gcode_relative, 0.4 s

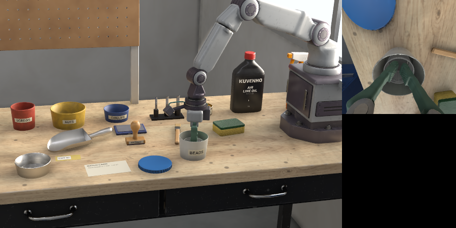R 469 119 39, 0 0 -100, -30 -95 0, 6. Camera 908 1597 739, -22 -90 -36, -97 23 3

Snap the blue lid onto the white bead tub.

G91 G1 X0.0 Y0.1 Z-0.4 A-0.1 B0.0 C0.0 S8.9
